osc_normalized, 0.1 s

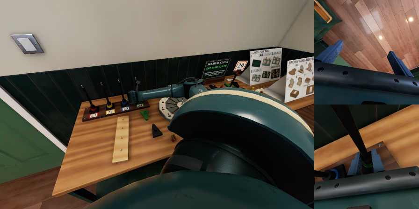R 564 -481 55, 54 -61 -58, -75 -66 -1, 24. L 291 439 221, 0 0 -100, -12 99 0, 110. Base. Head -53 40. Camera 80 -68 505, 46 -61 -64, -80 -60 0

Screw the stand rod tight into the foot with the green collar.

[0.000, 0.000, 0.000, 0.000, 0.000, 0.000, 0.13, 0.000, 0.000, 0.000, 0.000, 0.000, 0.000, -1.00, 0.000, 0.000, 0.000, 0.000, 0.000]
